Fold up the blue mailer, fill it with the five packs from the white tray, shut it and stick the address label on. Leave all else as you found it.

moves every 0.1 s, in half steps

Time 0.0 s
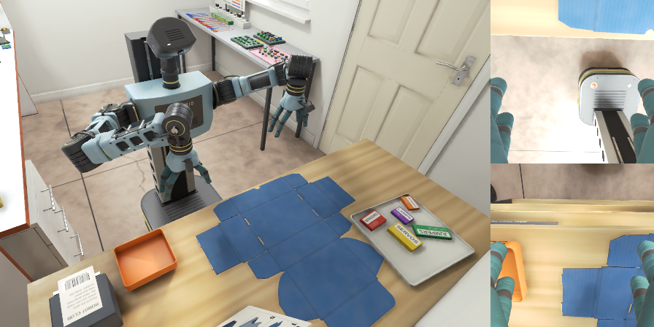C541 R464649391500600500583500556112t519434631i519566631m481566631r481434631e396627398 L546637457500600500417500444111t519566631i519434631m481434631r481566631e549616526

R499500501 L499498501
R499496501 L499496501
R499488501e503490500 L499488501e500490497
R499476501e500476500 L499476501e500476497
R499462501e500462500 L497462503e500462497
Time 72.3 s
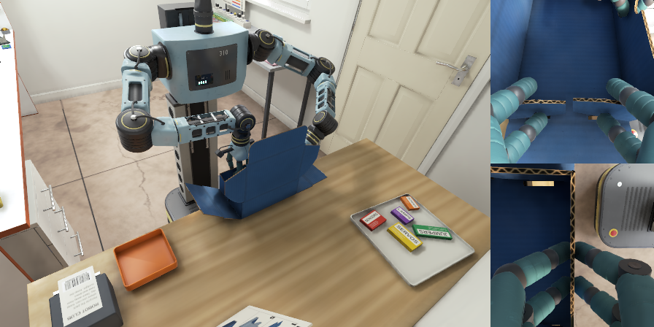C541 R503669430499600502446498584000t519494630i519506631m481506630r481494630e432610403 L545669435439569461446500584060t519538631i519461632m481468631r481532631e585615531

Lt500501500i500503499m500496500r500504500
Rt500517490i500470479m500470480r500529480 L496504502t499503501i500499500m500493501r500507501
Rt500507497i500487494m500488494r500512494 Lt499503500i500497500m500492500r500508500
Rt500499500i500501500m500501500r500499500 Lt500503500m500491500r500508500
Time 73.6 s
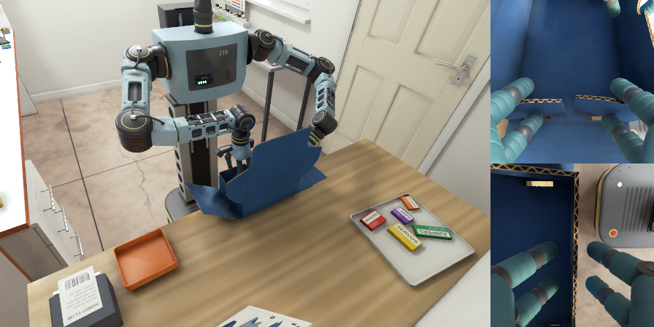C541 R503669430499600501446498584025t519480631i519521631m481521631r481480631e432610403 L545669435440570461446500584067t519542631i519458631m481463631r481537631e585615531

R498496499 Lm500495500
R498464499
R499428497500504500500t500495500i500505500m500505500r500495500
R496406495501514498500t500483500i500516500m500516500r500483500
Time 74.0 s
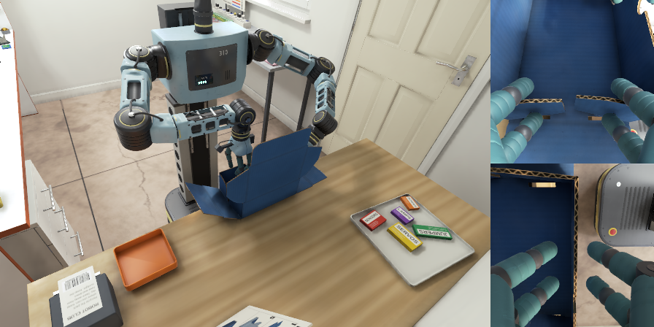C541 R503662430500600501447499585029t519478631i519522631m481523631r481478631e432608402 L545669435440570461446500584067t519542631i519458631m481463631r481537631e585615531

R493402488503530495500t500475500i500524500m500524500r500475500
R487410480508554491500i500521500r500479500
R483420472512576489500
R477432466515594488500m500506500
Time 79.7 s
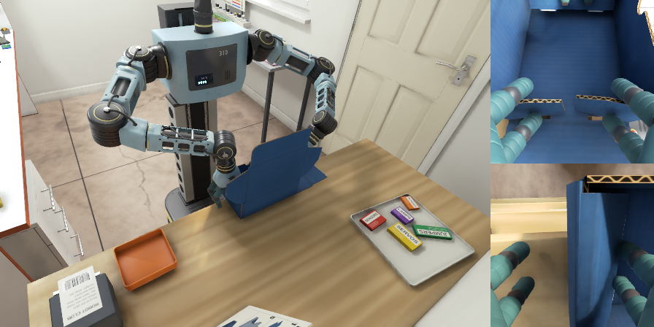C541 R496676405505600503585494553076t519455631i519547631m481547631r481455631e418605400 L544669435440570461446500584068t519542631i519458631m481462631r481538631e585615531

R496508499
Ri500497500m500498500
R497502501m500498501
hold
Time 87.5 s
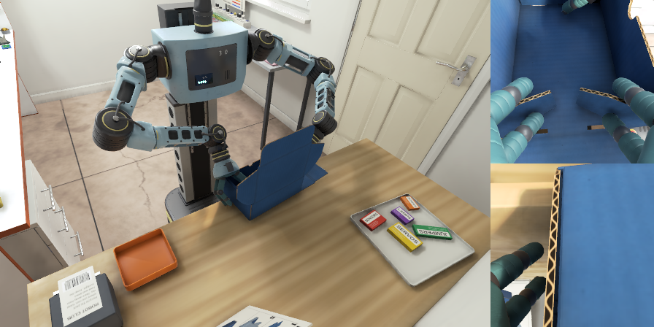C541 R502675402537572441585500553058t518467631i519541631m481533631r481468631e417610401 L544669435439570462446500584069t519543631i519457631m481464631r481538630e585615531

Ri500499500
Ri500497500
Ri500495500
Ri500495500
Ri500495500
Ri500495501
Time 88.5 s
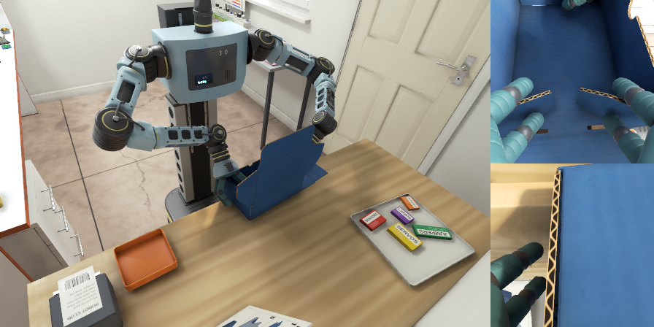C541 R502674402537572441585500553049t518467631i519532631m481533631r481467631e417610401 L544669435439570462446500584069t519543631i519457631m481464631r481538630e585615531

R512470486497492498500e496478495
R518446480500488500500e491462492
R519428482505486503500i500501500e489450491
R517422485518488512500t500503500i500496500m500496500r500504500e492438490
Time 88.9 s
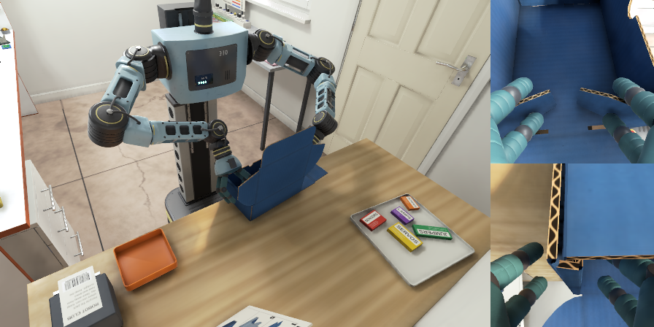C541 R504666399540573445581500558048t518467631i519531631m481533631r481467631e416605400 L544669435439570462446499584070t519543631i519457631m481464631r481538630e585615531

R513420492535490523500t500512498i500482496m500482497r500517497e498434492
R513426502553492525500t500503499i500495499m500495499r500505499
R515444517564490518500t500513497i500480494m500480495r500520495
R518462526572488511500t500498501i500507501m500505501r500495501
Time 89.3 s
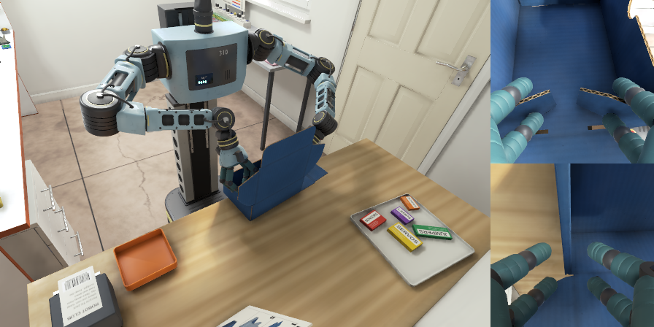C541 R507656400532590470579493561025t518477629i519518629m481519629r481481629e416595399 L544669435439570462446499584070t519543631i519457631m481464631r481538630e585615531

R520474532576488504500
R521482530575488499500t500494502
R517488528569488493500
R515496522561490487500i500502501
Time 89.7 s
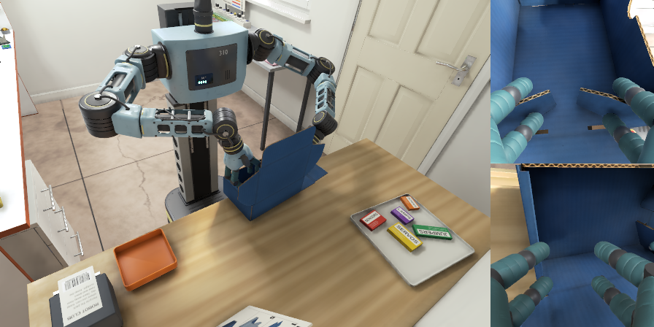C541 R510653406533594511574467559039t518472631i519528631m481527631r481473631e416596399 L544669435439570462446499584070t519543631i519457631m481464631r481538630e585615531

R507504514551492481500
R501510506541496474500
R496514502533498469500
R496518499523500472500
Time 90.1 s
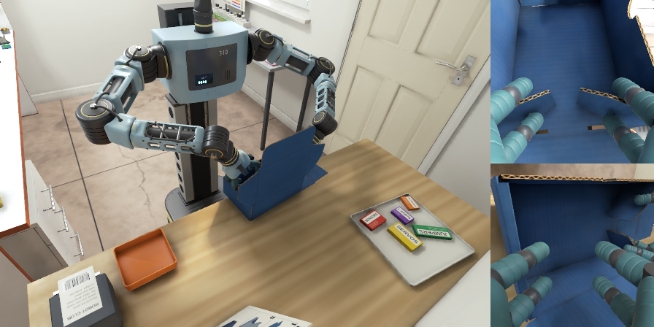C541 R511654407543585532567447551040t518472631i519528631m481528631r481472631e411603401 L544669435439570462446499584070t519543631i519457631m481464631r481538630e585615531

R496524499514500483500
R498528499
R499530502502500497500
R499524502
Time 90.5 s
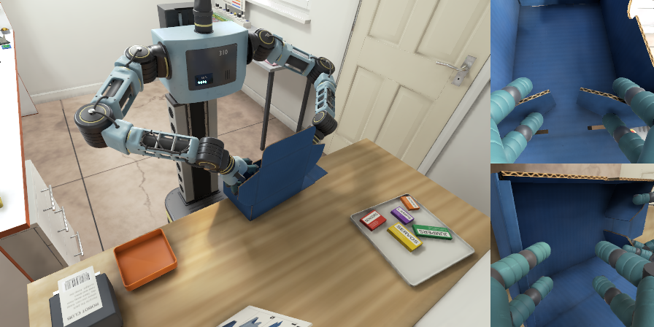C541 R511658407549579537563439548038t518474631i519528631m481528631r481474630e409607402 L544669435439570462446499584070t519543631i519457631m481463631r481538630e585615531

hold
R499516502r500497501
Rt501495501r500495502
Rt501493501r500494502
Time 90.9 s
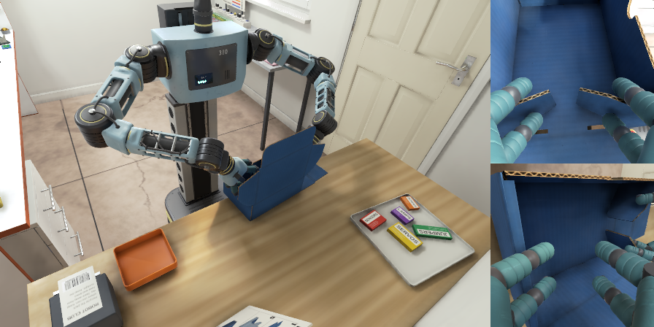C541 R510659407549579536563439548035t519477630i519528631m481528631r481476630e409607402 L544669435439570462446499584070t519543631i519456631m481463631r481537630e585615530

Rt501492501r500493502
Rt500491502r500492502
Rt500491502r500491502
Rt500490502r500491501
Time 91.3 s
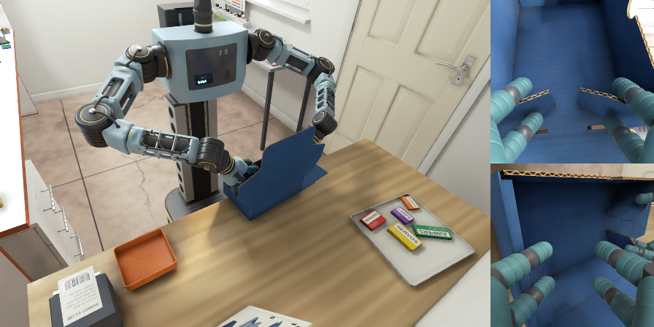C541 R511659407549579536563439548037t519475631i519528631m481528631r481475631e409607402 L544669435439570462446499584070t519543631i519456631m481463631r481537630e585615530

R498514503r500491501
R498510503t500490501r500491501
R502482501499498502500r500490501e505486496
R509456501493498510500t500490501e521466490
R524454504477498531500
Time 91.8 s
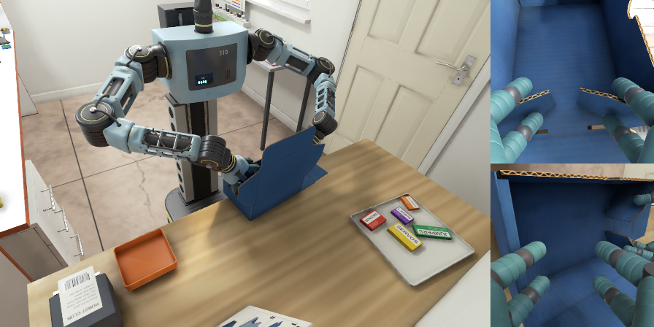C541 R511656407547581535564441549045t519467632i519528631m481528631r481467632e410605401 L544669435439570462446499584070t519543631i519457631m481463631r481538630e585615531

R542474509459498555500t500501500r500502499
R561498513443500573500t500506499r500506499
R564518511437502578500t500507499
R547542509450502558500
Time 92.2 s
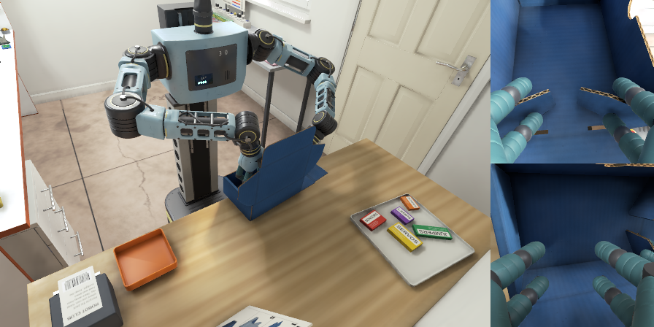C541 R517655408520597517576474559043t519468631i519528631m481528631r481469631e435595401 L544669435439570462446499584071t519543631i519456631m481463631r481538630e585615531

R523566505e594500528
R506584502
R498592499r500501500
R497588501
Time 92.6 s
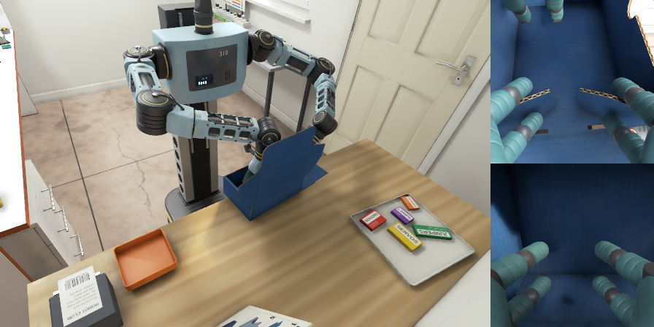C541 R522668408500600501579500561040t519472631i519528631m481528631r481471631e447597404 L544669435439570462446499584070t519543631i519457631m481463631r481538630e585615531

R499578502
R499564502
R497550501
R497530501
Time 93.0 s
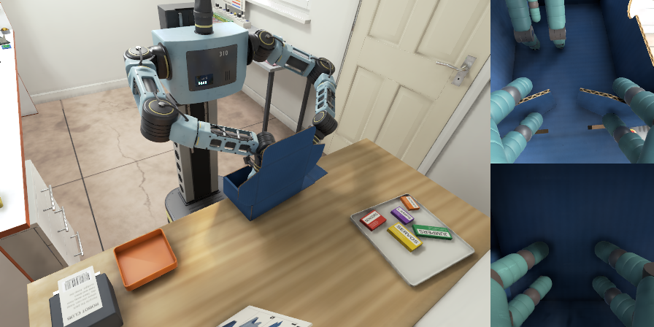C541 R522679408500600500579500561040t519472631i519528631m481528631r481472631e448603406 L544669435439570462446499584070t519543631i519457631m481463631r481538630e585615531

R497516501
hold
hold
Rm500501500 L506494499490492512500
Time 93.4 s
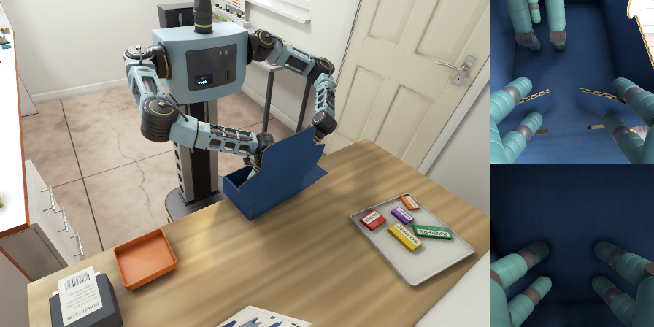C541 R522679409500600500579500561040t519472631i519528631m481527631r481472631e448604406 L544669435439570462446499584070t519543631i519456631m481463631r481537630e585615531

L511484495482484524500
Rt500501501i500501501 L499482483482484524500
Rm500501501 L481486471486488517500
L460492462
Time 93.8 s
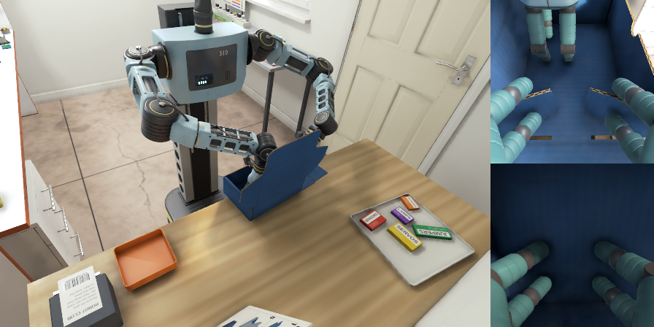C541 R522679409500600500579500561040t519471631i519527631m481527631r481471631e448604406 L544667433435559452440500580069t519543631i519457631m481461631r481540631e584617534

L450496460t500505500i500495499m500491500r500508500e494510465
Rm500502501r500501501 L462498470t500514500i500485499m500479499r500520500
L478500483i500485500m500477499r500523499
Li500489500m500479498r500521498
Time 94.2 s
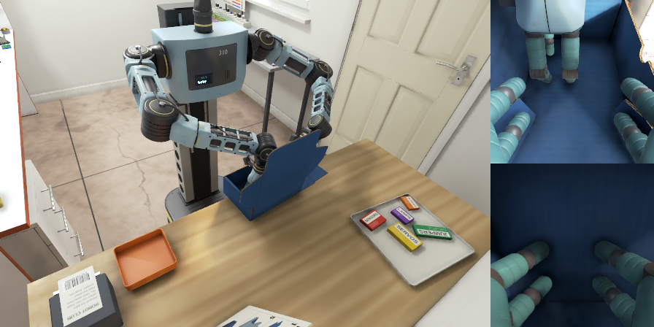C541 R522679408500600500579500561040t519472631i519528631m481528631r481472631e448603406 L538666428435557450439500579089t519554631i519448631m481446631r481553631e584618529

Lm500485497r500514497
R497516501500500500500r500501500 Lr500509498
Lm500495498r500505499
Ri500502500 Lm500496499r500503499
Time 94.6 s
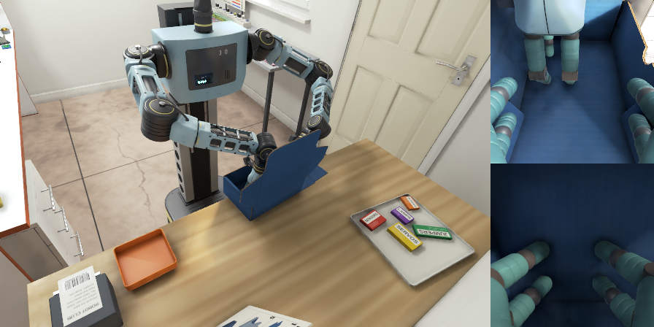C541 R522679408500600500579500561040t519472631i519528631m481528631r481472631e448603406 L538666428435557450439500579097t519557631i519443631m481437630r481564630e584618529

Lm500497499r500500499
Lm500499499r500499500
Ri500501501 L499500497m500500499r500497500
Lm500501500r500497501e492520502
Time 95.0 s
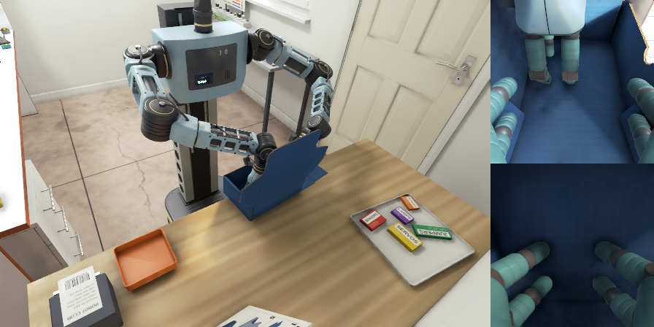C541 R522679408500600500579500561040t519472631i519528631m481528631r481472631e448603406 L538666428435557450439500579097t519557631i519443631m481438630r481563630e584618529

Lm500501500r500496501e480542508
L497500501m500502500r500496501e471560512
Rt499500500 Lm500502500r500496501e463568512
Lm500502500e456572509
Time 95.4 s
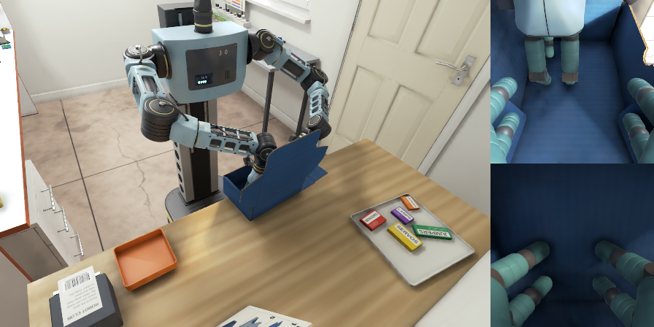C541 R522679408500600500579500561040t519472631i519528631m481528631r481472631e448603406 L537666428435557450439500579097t519557631i519443631m481441630r481558631e580627530

Lm500502500r500498500e449574505
Le441576499
Rm500502500 L517500511t500489500i500511500m500512501r500489500e451558509
L544496531t500495501i500506501m500508502r500495501e477524528
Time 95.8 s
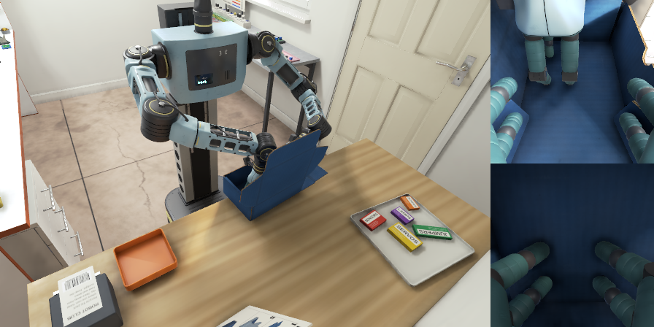C541 R522679408500600500579500561040t518472631i519528631m481528631r481472631e448603406 L538666428435557450439500579094t519555631i519444631m481445631r481554631e571638532

L569490552t500485501i500522501m500522501r500480501e501492546
L584484565t500475499i500538496m500538496r500464496e516474556
L586476569498502499500t500469496i500546491m500545490r500455491
Rt500500501r500500499 L584472569496504495500t500505499i500492499m500492499r500508499
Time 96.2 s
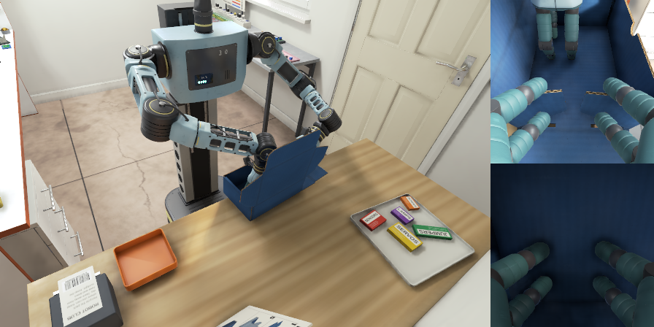C541 R522679408500600500579500561040t518472631i519528631m481528631r481472631e448603406 L551664438435557449439500579035t519529631i519478630m481478630r481523631e572636540

Ri500502501r500500499 L570472565487514487500t500516500i500477501m500476501
Rr500501500 L550474559476528475500
Rr500500501 L528476552460542462500
Rt501500500m500502501 L511480548451552451500r500506499
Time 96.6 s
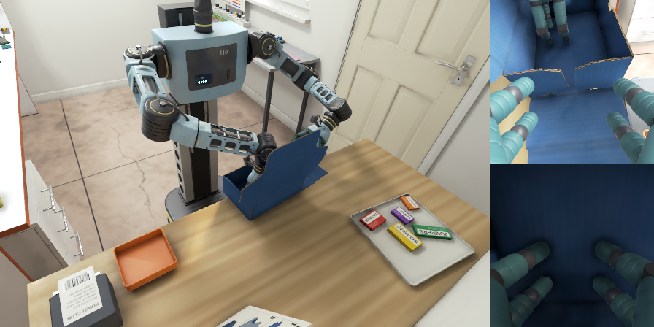C541 R522679408500600500579500561040t518472631i519528631m481528631r481472631e449603406 L561659448436559450450518585071t519545631i519457632m481457631r481543632e574630549

L501484546445560445500
L495490547445564445500
Rm500502501 L494498553446566448500
Rr500499500 L493508562449564450500
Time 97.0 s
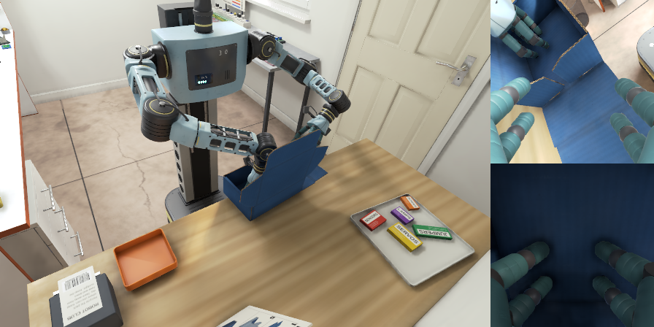C541 R522679408500600500579500561040t519472631i519528631m481528631r481472631e448603406 L561657457439563453492555583074t519545631i519455631m481455631r481546631e574627556

L492520571453564452500
L489532579458562455500
L487542585459560461500
L486552587460554469500
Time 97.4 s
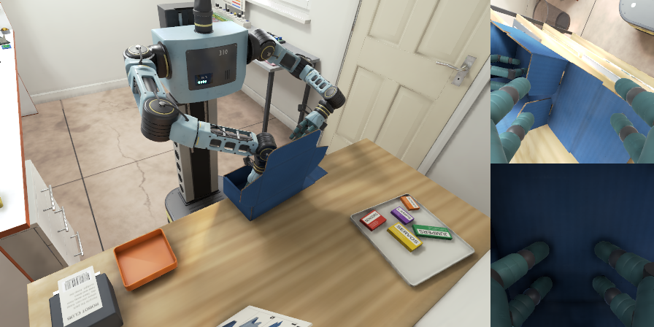C541 R522679408500600500579500561040t519472631i519528631m481528631r481472631e448603406 L560662470440567456536571560074t519545631i519455631m481455631r481546631e569625566

Ri500503501 L486568584459542485500
L484584576458526506500
L482598564457506525500
L480606552458490539500
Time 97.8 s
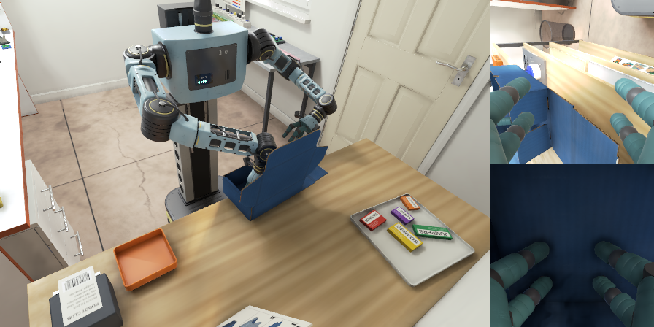C541 R522679408500600500579500561040t519472631i519528631m481528631r481472631e448603406 L558672481434559454547580536074t519545631i519455631m481455631r481546631e556632574

Rt500499500 L480606535457472544500
L482600517458458539500
L483592501462446532500
Rm500503501 L486584488465440527500
